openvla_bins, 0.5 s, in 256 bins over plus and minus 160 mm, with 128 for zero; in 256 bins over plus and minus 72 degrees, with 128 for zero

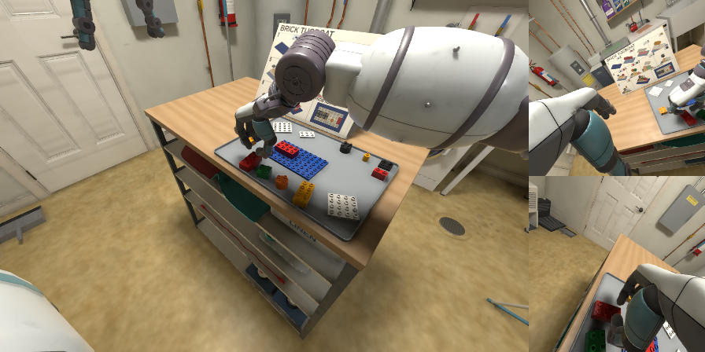R -24 -66 532, 0 72 69, -67 -51 54, 9, tips 24 37 133, 26 79 135, 9 54 92. L -267 -274 382, 0 73 69, -48 60 -64, 119, tips 21 14 152, 30 -130 154, 6 -130 154. Camera 362, 0 -73 -69

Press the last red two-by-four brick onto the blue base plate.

120 136 131 128 113 114 20 128 128 128 128 128 128 128 128 128 128 128 128 128 128 128 255 128 128 128 128 128 128 128 128 128
